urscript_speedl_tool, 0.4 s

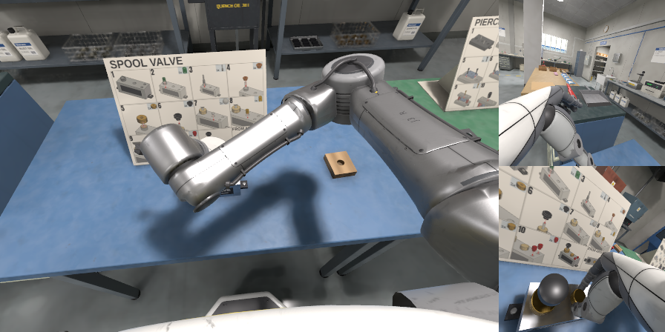R -96 495 343, -1 100 0, 44 0 90, 13, tips 15 27 135, 17 66 135, 7 49 68, -11 46 61. L -545 247 233, -14 66 74, 98 18 3, 104, tips 9 10 133, 25 -112 135, 6 -113 135, -11 -113 131. Base. Head -6 54. Camera 577, 0 81 59, 100 0 0

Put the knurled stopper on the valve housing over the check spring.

speedl(in_tool([-0.001, 0.001, -0.001, 0.01, 0.00, 0.29]), a=5) # right
rq_move(255) # right
set_thumb([0.000, -0.001, -0.002]) # right
set_index([0.000, 0.000, 0.000]) # right
set_middle([0.000, 0.000, 0.000]) # right
set_ring([0.000, 0.000, 0.000]) # right
speedl(in_tool([0.001, 0.001, 0.000, 0.00, 0.00, 0.00]), a=5) # left
rq_move(0) # left
set_thumb([0.000, 0.000, 0.000]) # left
set_index([0.000, 0.000, 0.000]) # left
set_middle([0.000, 0.000, 0.000]) # left
set_ring([0.000, 0.000, 0.000]) # left
set_base([0.000, 0.000, 0.000])
set_head([0.00, 0.00])
